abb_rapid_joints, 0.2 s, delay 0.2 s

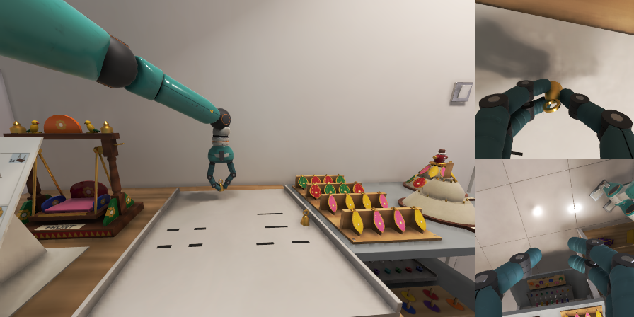R joints 6 146 -4 104 -36 71 56, 363 -407 327, 1 1 -100, -65 76 0, 29, tips 0 -24 145, 12 23 146, -12 23 147. L joints 85 76 -96 66 -72 68 -29, 515 503 72, 0 1 -100, 84 -55 0, 8, tips 0 13 145, 12 -13 147, -12 -12 146. Torso joints 476. Base. Head 46 11. Camera 173 67 284, 68 70 -20, 72 -70 0
T_ROB_R: MoveAbsJ [5.6,145.5,-3.8,104.0,-35.5,71.0,56.1], vmax, fine, tool0;
T_ROB_R: g_MoveTo 29.4;
T_ROB_R: Set_thumb [0.0,-23.7,145.3];
T_ROB_R: Set_index [11.5,22.7,146.3];
T_ROB_R: Set_middle [-11.5,22.9,146.7];
T_ROB_L: MoveAbsJ [84.8,75.9,-95.7,65.8,-72.0,67.8,-29.4], vmax, fine, tool0;
T_ROB_L: g_MoveTo 8.1;
T_ROB_L: Set_thumb [0.0,13.0,145.4];
T_ROB_L: Set_index [11.5,-12.5,146.6];
T_ROB_L: Set_middle [-11.5,-11.9,146.3];
Set_torso [476.0];
Set_base [0.0,0.0,0.0];
Set_head [45.8,11.5];

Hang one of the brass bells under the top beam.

T_ROB_R: MoveAbsJ [5.4,145.5,-3.8,103.9,-35.5,71.0,56.1], vmax, fine, tool0;
T_ROB_R: g_MoveTo 29.8;
T_ROB_R: Set_thumb [0.0,-23.9,145.6];
T_ROB_R: Set_index [11.5,23.0,146.4];
T_ROB_R: Set_middle [-11.5,23.3,146.8];
T_ROB_L: MoveAbsJ [88.0,89.5,-94.5,73.4,-71.5,73.7,-26.4], vmax, fine, tool0;
T_ROB_L: g_MoveTo 0.0;
T_ROB_L: Set_thumb [0.0,6.1,142.7];
T_ROB_L: Set_index [11.5,-6.3,144.2];
T_ROB_L: Set_middle [-11.5,-7.1,144.6];
Set_base [0.1,0.0,0.0];
Set_head [45.6,11.5];
